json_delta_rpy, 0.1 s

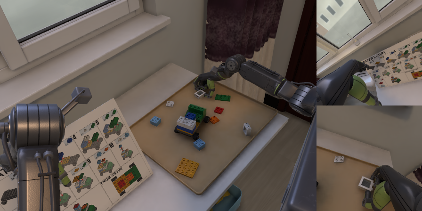R 533 -485 1, 11 33 -94, 94 -33 0, 16, tips 17 25 106, 17 67 107, 6 44 70, -10 40 62, -21 39 56. L 532 248 366, 0 0 -100, -100 0 0, 96, tips 15 12 123, 21 -106 124, 4 -106 125, -13 -107 122, -28 -104 102. Base. Camera 116 385 835, 45 -59 -67, -84 -53 -9

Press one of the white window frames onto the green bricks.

{"right": {"grip": 0.01, "middle": {"middle_x": -0.2, "middle_y": 0.0, "middle_z": -1.6}, "ring": {"ring_x": 0.0, "ring_y": -0.1, "ring_z": -1.5}}}
